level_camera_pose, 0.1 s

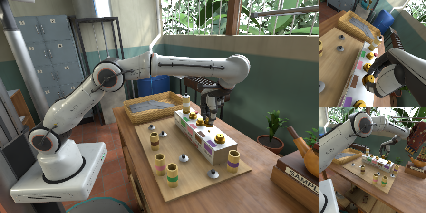R 201 397 698, 0 100 1, -13 -1 99, 23, tips 22 43 177, 34 87 178, 9 87 177, -14 61 79, -31 59 72. Base. Camera 568, -3 42 91, 100 7 0
R550599425500600501487499599023t500500500i500500500m500500500r500500500l500500500 B500500500

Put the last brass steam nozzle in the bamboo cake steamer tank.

R551602424500600500486500599008t502514497i498491497m500496498l501500500
